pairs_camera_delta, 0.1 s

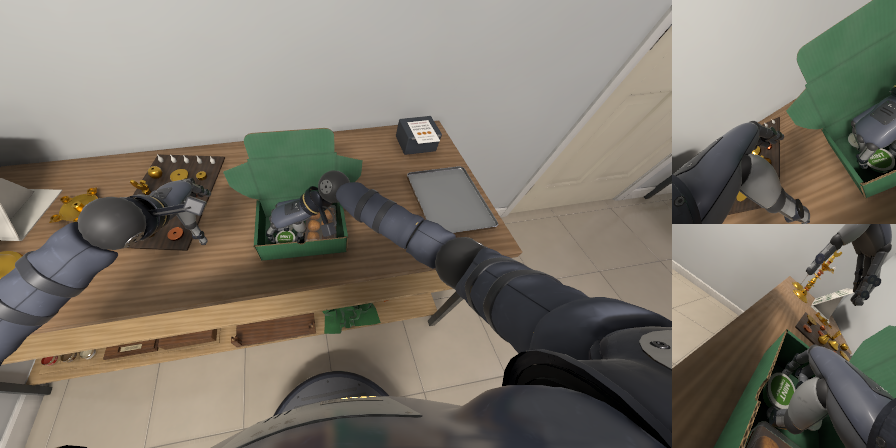R -139 40 748, -18 58 79, -98 -1 -21, 32, tips 15 14 124, 15 78 125, 6 45 63, -10 42 56, -22 42 51. L -290 -20 601, 10 40 91, 17 90 -41, 96, tips 15 12 123, 21 -104 125, 4 -107 125, -12 -107 122, -28 -104 102. Base. Head -10 55. Camera 1462, 0 -57 -82

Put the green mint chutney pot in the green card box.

R: position x=+0 y=+0 z=+0 grip=+5 thumb thumb_x=+0 thumb_y=-4 thumb_z=+0 index index_x=+0 index_y=+4 index_z=+0 middle middle_x=+0 middle_y=-1 middle_z=+1 ring ring_x=+0 ring_y=+0 ring_z=+0 little little_x=+0 little_y=+0 little_z=+0 | L: position x=+0 y=+0 z=+0 rotation rx=+0.1 ry=+0.0 rz=+0.0 thumb thumb_x=+0 thumb_y=-1 thumb_z=+1 index index_x=+0 index_y=-1 index_z=-1 middle middle_x=+0 middle_y=+0 middle_z=+0 ring ring_x=+0 ring_y=+0 ring_z=+0 little little_x=+0 little_y=+0 little_z=+0 | base forward=+0 left=+0 turn_left=+0.0
